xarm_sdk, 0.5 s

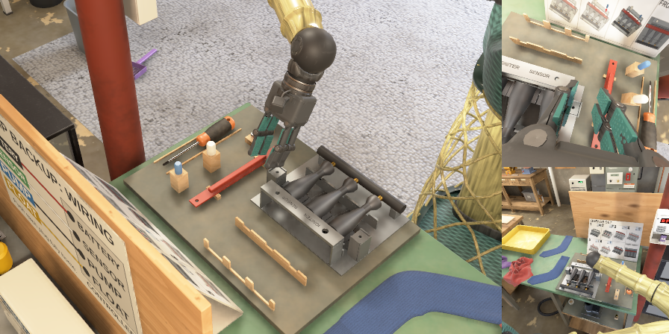R 628 -427 131, 47 -12 -88, -25 -97 0, 36. Camera 1481 71 1108, -59 -37 -72, -54 84 1
arm.set_servo_cartesian([628.2, -427.0, 130.6, -179.7, -28.9, -14.5])
arm.set_gripper_position(274)

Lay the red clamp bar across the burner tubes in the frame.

arm.set_servo_cartesian([646.2, -496.5, 110.2, -179.8, -28.9, -15.2])
